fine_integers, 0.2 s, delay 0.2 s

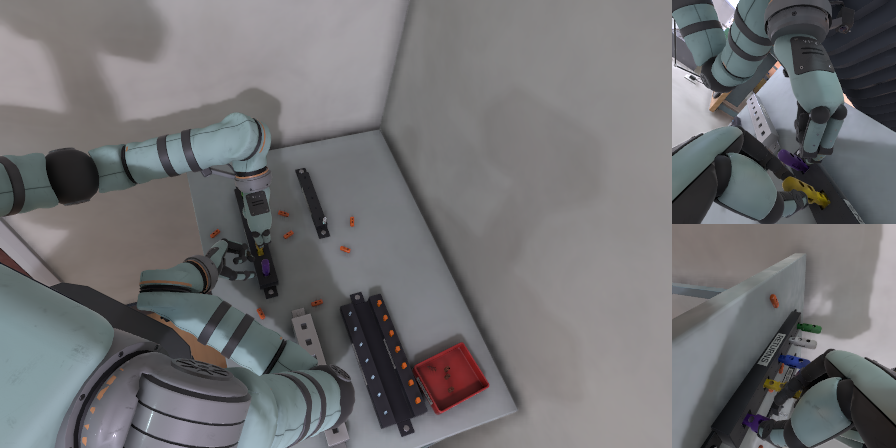R 367 -107 55, 39 -63 -67, 85 53 0, 11, tips 13 23 105, 13 55 105, 6 37 62. L 417 -101 75, 1 -1 -100, 70 71 0, 3, tips 14 -28 104, 13 -49 105, 6 -37 54. Base. Camera 40 -359 865, 51 15 -85, 41 -91 9
36662,-10746,5478,11390,20701,-5088,1070,1269,2294,10494,1327,5545,10550,560,3702,6228,41660,-10072,7479,11872,28934,-18,283,1381,-2791,10434,1322,-4937,10505,582,-3731,5407,0,0,0

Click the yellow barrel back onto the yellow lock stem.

36660,-10741,5476,11390,20701,-5088,1101,1282,2273,10496,1324,5558,10549,558,3702,6238,41634,-10043,6500,11278,29181,-26,0,1726,-5692,9076,1877,-2210,9054,576,-3735,5343,9,2,2
